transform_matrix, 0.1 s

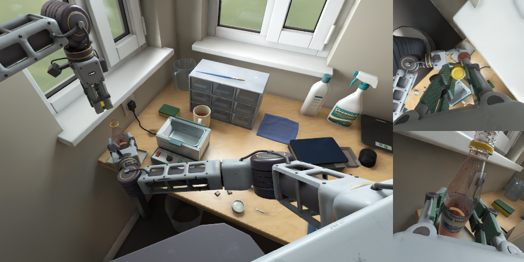R 688 57 107, 96 9 -26, 9 -100 0, 58. L 666 67 327, -1 1 -100, 94 33 -1, 29. Camera 101 -28 733, 63 -24 -73, -36 -93 0
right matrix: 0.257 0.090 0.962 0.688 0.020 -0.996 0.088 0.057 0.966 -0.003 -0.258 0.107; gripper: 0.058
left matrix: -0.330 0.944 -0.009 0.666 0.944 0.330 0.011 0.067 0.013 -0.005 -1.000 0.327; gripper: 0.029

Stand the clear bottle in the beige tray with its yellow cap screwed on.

right matrix: 0.262 0.090 0.961 0.687 0.022 -0.996 0.087 0.057 0.965 -0.001 -0.262 0.104; gripper: 0.054
left matrix: -0.403 0.915 0.005 0.686 0.915 0.403 0.004 0.053 0.002 0.006 -1.000 0.291; gripper: 0.021
